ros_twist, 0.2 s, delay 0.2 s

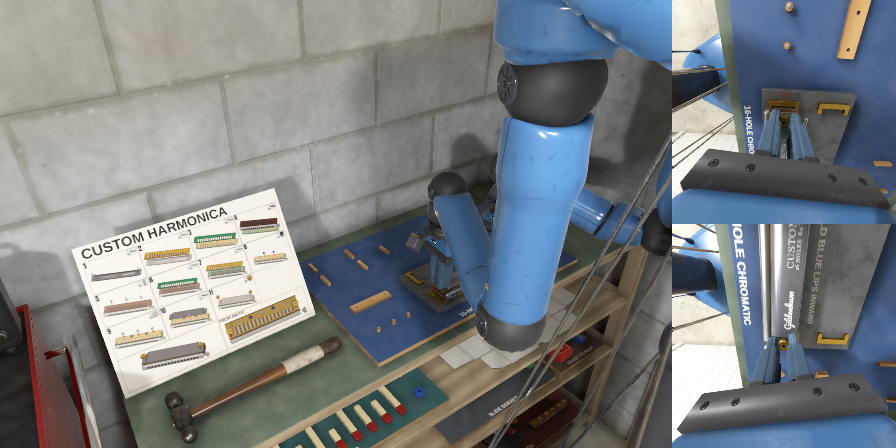R 367 -84 74, 0 0 -100, 97 23 0, 15. L 367 86 74, 1 0 -100, 99 -12 1, 15. Base. Camera -287 726 757, 74 -43 -51, -53 -85 -5

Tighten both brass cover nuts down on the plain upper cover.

right_twist: {linear: {x: 0.001, y: 0.000, z: -0.004}, angular: {x: 0.00, y: 0.00, z: -1.77}}
right_gripper: {position: 0.009}
left_twist: {linear: {x: 0.000, y: 0.000, z: 0.000}, angular: {x: -0.01, y: -0.02, z: -1.58}}
left_gripper: {position: 0.009}
cmd_vel: {linear: {x: 0.000, y: 0.000}, angular: {z: 0.00}}
